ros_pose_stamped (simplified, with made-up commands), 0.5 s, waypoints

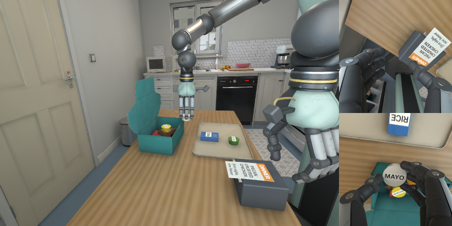R 474 -294 121, 3 1 -100, 39 92 2, 41, tips 0 -31 145, 23 18 147, 0 28 146, -23 15 147. L 456 163 158, 0 0 -100, 0 -100 0, 44, tips 0 34 145, 23 -27 147, 0 -27 147, -23 -27 147. Base. Camera 762 340 359, -30 -90 -32, -94 33 -4
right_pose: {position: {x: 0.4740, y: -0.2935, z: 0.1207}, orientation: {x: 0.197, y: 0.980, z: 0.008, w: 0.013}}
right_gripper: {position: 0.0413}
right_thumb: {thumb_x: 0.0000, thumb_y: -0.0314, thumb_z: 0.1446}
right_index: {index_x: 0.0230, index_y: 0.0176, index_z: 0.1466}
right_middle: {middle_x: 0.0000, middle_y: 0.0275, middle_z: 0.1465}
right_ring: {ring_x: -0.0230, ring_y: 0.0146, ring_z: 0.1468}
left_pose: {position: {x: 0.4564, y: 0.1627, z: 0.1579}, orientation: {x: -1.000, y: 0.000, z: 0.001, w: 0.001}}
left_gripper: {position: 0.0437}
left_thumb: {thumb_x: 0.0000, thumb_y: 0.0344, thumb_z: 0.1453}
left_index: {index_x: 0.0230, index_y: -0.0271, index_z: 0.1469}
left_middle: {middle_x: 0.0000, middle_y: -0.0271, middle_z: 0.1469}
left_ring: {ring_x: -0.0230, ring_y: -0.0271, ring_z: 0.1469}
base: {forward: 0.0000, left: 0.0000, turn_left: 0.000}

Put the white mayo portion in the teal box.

right_pose: {position: {x: 0.5487, y: -0.2725, z: 0.1227}, orientation: {x: 0.373, y: 0.928, z: 0.002, w: 0.007}}
right_gripper: {position: 0.0265}
right_thumb: {thumb_x: 0.0000, thumb_y: -0.0262, thumb_z: 0.1435}
right_index: {index_x: 0.0230, index_y: 0.0141, index_z: 0.1457}
right_middle: {middle_x: 0.0000, middle_y: 0.0250, middle_z: 0.1458}
right_ring: {ring_x: -0.0230, ring_y: 0.0116, ring_z: 0.1458}
left_pose: {position: {x: 0.4564, y: 0.1629, z: 0.1578}, orientation: {x: -1.000, y: 0.000, z: 0.001, w: 0.000}}
left_gripper: {position: 0.0351}
left_thumb: {thumb_x: 0.0000, thumb_y: 0.0246, thumb_z: 0.1432}
left_index: {index_x: 0.0230, index_y: -0.0228, index_z: 0.1456}
left_middle: {middle_x: 0.0000, middle_y: -0.0228, middle_z: 0.1456}
left_ring: {ring_x: -0.0230, ring_y: -0.0228, ring_z: 0.1456}
base: {forward: -0.0001, left: 0.0000, turn_left: 0.000}
